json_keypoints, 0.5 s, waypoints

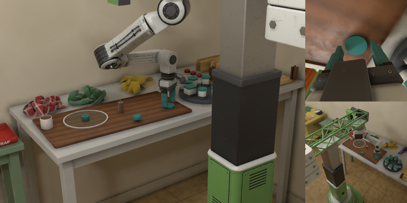R 592 -136 31, 0 0 -100, 51 -86 0, 72. Base. Camera -1069 923 810, 80 -47 -37, -51 -86 -3
{"arm": {"points": [592.0, -135.6, 151.5, 568.8, -96.0, 31.4, 615.5, -175.6, 31.6]}, "base": [0.0, 0.0, 0.000]}

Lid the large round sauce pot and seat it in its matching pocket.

{"arm": {"points": [592.0, -136.0, 138.9, 574.8, -106.7, 18.8, 609.1, -165.7, 18.9]}, "base": [0.2, 0.2, 0.000]}
